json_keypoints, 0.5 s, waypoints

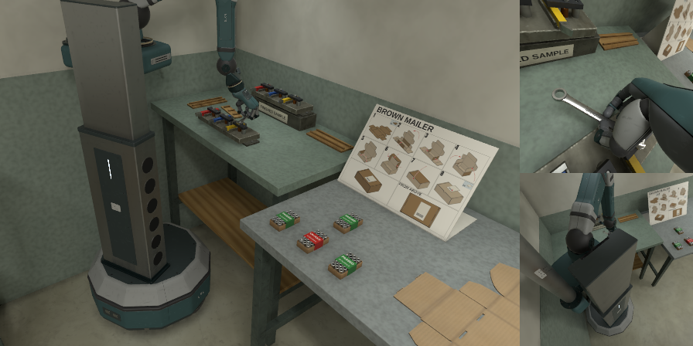R 261 -358 910, 21 25 -95, 2 -97 -25, 2, tips 17 34 107, 18 55 109, 7 45 63. Base. Camera -1118 -1054 1536, 79 36 -50, 43 -90 4
{"arm": {"points": [235.7, -387.2, 1023.1, 260.6, -347.0, 912.4, 261.1, -368.1, 906.9], "thumb": [17.2, 33.6, 107.4], "index": [18.5, 55.4, 108.9], "middle": [6.8, 45.5, 62.7]}, "base": [0.0, 0.0, 0.000]}

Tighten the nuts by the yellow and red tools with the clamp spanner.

{"arm": {"points": [231.5, -392.3, 1024.8, 261.8, -354.0, 914.7, 261.2, -373.3, 909.7], "thumb": [19.0, 44.4, 100.6], "index": [19.8, 49.4, 106.3], "middle": [6.8, 45.5, 62.6]}, "base": [0.1, 0.0, 0.000]}
